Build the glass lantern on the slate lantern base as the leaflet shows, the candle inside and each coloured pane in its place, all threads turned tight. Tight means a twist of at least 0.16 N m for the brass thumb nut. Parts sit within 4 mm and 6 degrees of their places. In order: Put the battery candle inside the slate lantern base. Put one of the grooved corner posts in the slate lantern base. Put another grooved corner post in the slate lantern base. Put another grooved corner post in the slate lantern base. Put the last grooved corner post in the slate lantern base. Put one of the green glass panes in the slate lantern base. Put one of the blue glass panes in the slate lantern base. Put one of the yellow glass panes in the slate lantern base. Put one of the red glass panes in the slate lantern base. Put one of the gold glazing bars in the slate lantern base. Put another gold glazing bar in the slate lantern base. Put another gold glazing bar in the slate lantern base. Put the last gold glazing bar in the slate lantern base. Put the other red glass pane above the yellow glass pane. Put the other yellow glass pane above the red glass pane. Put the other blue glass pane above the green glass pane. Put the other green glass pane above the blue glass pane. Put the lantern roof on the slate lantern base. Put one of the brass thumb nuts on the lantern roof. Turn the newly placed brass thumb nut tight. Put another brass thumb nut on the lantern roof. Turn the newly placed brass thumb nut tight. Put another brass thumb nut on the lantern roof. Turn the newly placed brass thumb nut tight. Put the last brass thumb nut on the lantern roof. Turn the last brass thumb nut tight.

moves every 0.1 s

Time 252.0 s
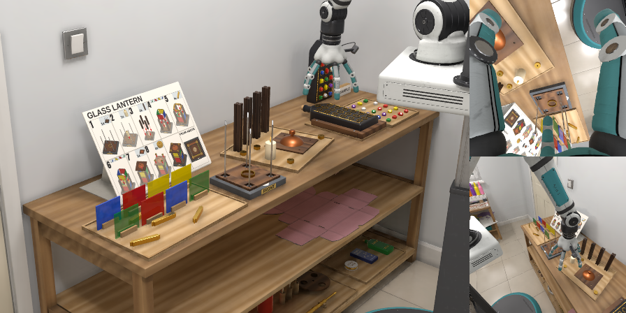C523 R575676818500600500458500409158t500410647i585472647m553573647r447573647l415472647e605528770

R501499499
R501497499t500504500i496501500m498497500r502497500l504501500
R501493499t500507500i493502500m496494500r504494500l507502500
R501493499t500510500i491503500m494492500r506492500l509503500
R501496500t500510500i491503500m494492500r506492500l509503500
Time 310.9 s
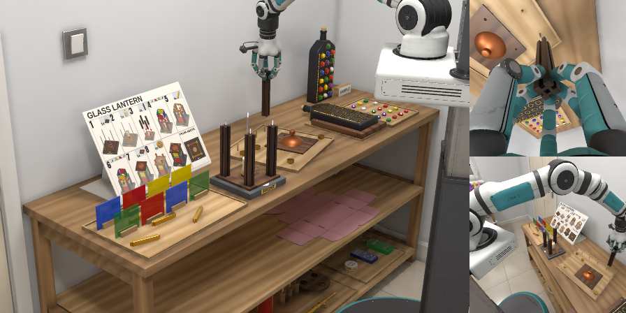C523 R527686888501599514547488587016t500481646i516497645m506513644r494514643l484497645e577573805

R494481468500503500500m487467472r513468473
R492478458499503500500
R491475452498503501500t500532476m488468473r512469474
R490474449498504501500
R490474449498504501500
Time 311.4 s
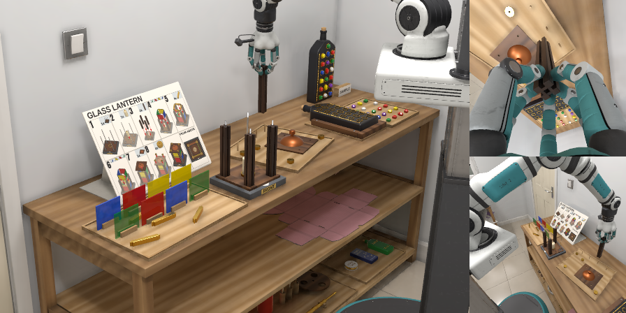C523 R523675868501599512551489585016t500481646i516497645m506513644r494513643l484497645e576553794

R490475449498504500500m489468474r511469475
R491475449498504500500
R490475449498504500500m490468474r510469475
R490475449498504501500
R490475449498504501500m491468475r509469476l540505465
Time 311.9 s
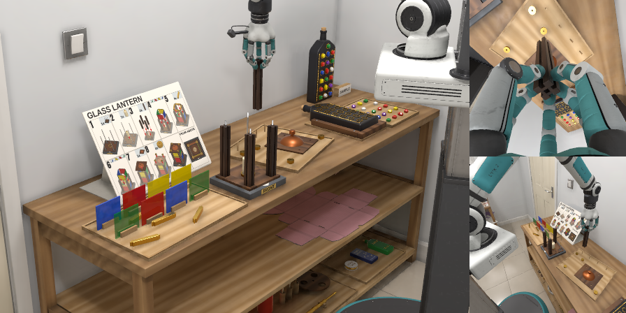C523 R517661837500600510558492581016t500481646i516496645m506513644r494513643l484497645e578536778

R491475450498504500500
R490475450498504500500
R490476449498504501500t500533475m492468476r508469477
R491476449498504501500
R492478453498504500500
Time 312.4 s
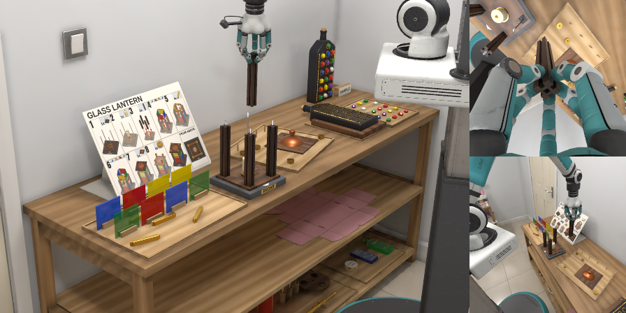C523 R512648810500600507564494576016t500480646i516496645m506513644r493513643l484496645e582525762

R492480458498503500500i461508464m493468476r507469477l540506464
R493486467498503500500
R496492478m494468477r506469478l540505464
R499500488
R501507496
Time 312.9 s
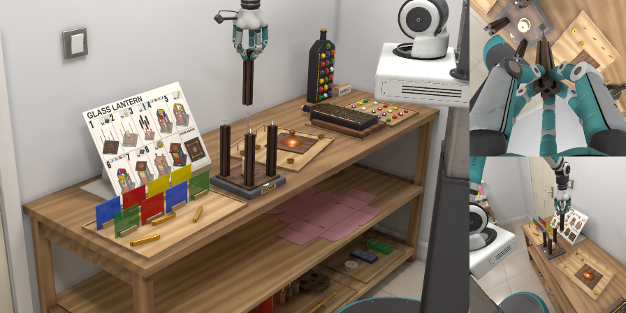C523 R509642794500600506567496574016t500480646i516496645m506513644r493513643l484496645e584522755

R501509500t500534474i460507464m495468478r505469479
hold
hold
R502499500m496468479r504470480
hold
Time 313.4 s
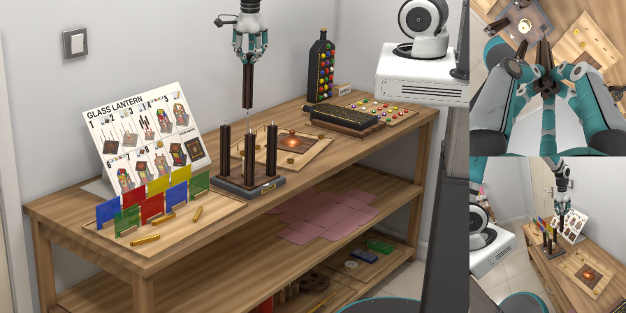C523 R509645794500600505567496574016t500480646i516496645m507513644r493513644l484496645e583522755

R501500501
R502501502500501500500m497468480r503470481
R502502502
R502504501500501500500
R501505500t500534473m498468480r502470481l541504464
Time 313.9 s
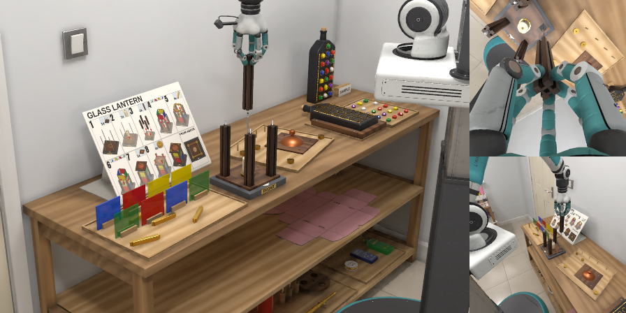C523 R509646794500600505568496573016t500480646i516496645m507513644r493513644l484496645e583523756

R502505500
R502504500
R501504500i460507464m499469481r501470482
R501505500
R501505500
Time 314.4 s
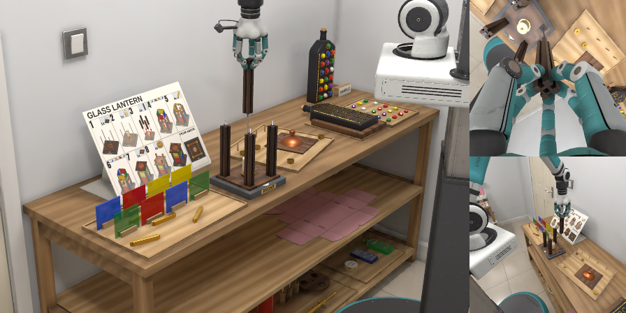C523 R509650794501600505568496573016t500480646i516496645m507512644r493512644l484496645e581524757

R501505500
R501503500
hold
Rt500535472i460506463m499470481r500471482l541503463
hold
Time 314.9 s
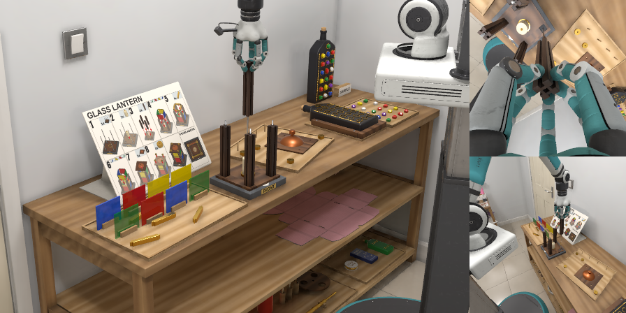C523 R509651794501600506568495573016t500480646i516496645m507512644r492512644l484495645e580524757

hold
Ri460506464m500471482r501472483
hold
R502499502
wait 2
Ri460505464m500471483r500473484l541503463
hold
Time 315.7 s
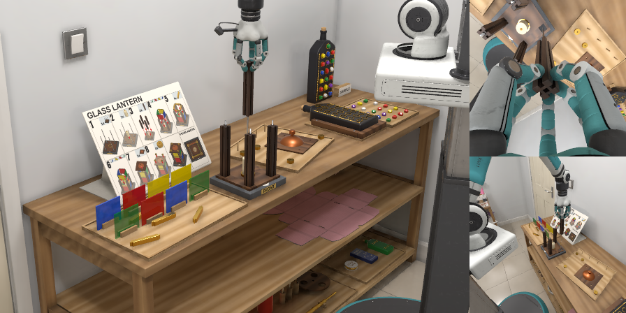C523 R509651794501600505568496573016t500480646i516495645m507512644r492512644l484495645e580524757

R501502500
R501511500
R501521500t500536471i459504464m501472484l542502463
R501532500
R501539500
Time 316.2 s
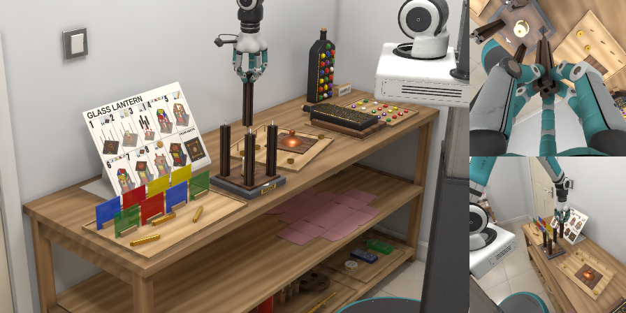C523 R509660794501600505568496573016t500480646i516495645m507512644r492512644l484495645e576528759

R501543500
R501543501r500474485l542501463
R502543500
R502542500
R501539500
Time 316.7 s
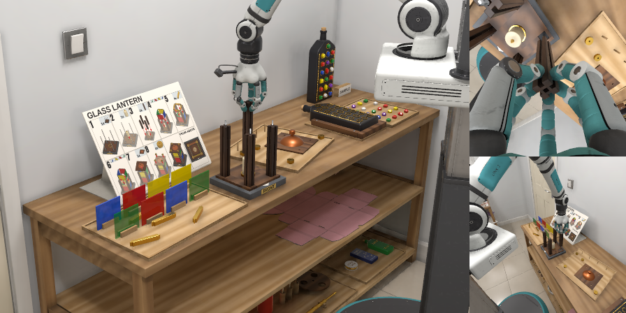C523 R509686794501600505568496573016t500479646i516495645m507512644r492512644l484495645e564540765

R501534500
R501524500
R501515500t500526483i470505478m500481491r501482491l531503477
R501510500t500507497i492501496m500495498r500496498l508500496
R502508500t500499500i500499500m501500500r499500500l500499500
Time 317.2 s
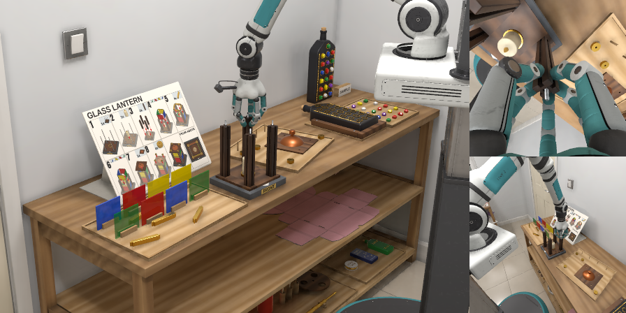C523 R509697794501600505568496573018t500478646i517495646m507513644r492513644l483495646e559549767

Rm501500500r499500500
Rt500500499i500500499m501500500r499500500l500499500
Rt500500499i500500499m501500499l500500499
Rt500498499i502499499m503502499r497502499l498499499
R501500500t500493500i509496500m508509501r492508501l491496500
Rt500491500i511495501m511511502r490512502l488495500
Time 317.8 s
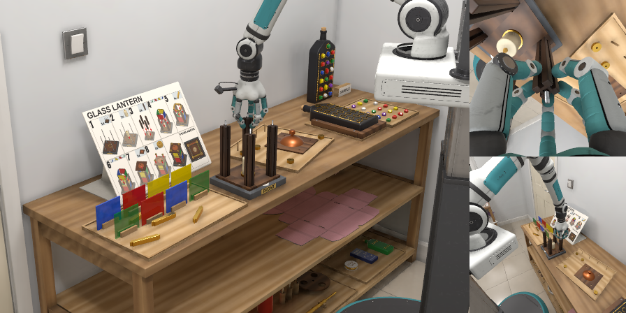C523 R509698795501600505568496573027t500474646i521494645m510516644r489516644l479494645e558549768

Rt500494500i508497501m507508502r493508502l491497501
Rt500499500l496499501
Rt500502501m501501501r499501501
hold
R501495500t500501500
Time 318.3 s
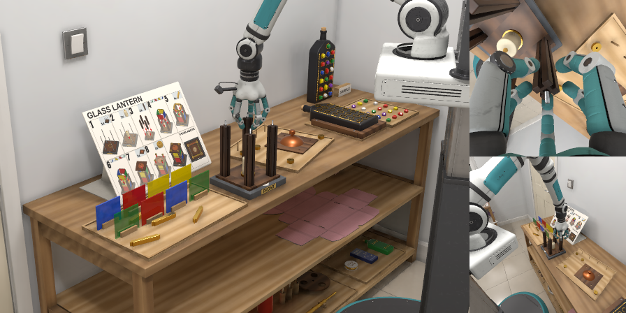C523 R509698794501600505568496573044t500470647i529491646m518524647r482524647l471491647e558549768

R501488500
R501480500
R501473500
R501470500
R501472500
